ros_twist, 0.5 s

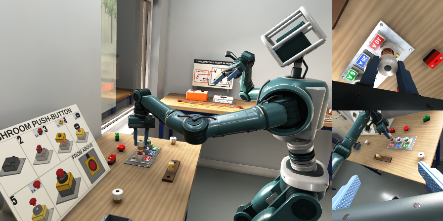R 350 -88 357, 39 73 -56, 71 -63 -32, 110. L 585 288 91, 0 0 -100, 77 64 0, 33. Base. Camera 49 1149 506, 43 -87 -25, -89 -45 6

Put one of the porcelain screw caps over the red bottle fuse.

right_twist: {linear: {x: 0.000, y: 0.000, z: 0.000}, angular: {x: 0.00, y: 0.00, z: 0.00}}
right_gripper: {position: 0.110}
left_twist: {linear: {x: 0.000, y: 0.000, z: -0.045}, angular: {x: 0.00, y: 0.00, z: 0.00}}
left_gripper: {position: 0.024}
cmd_vel: {linear: {x: 0.000, y: 0.000}, angular: {z: 0.000}}
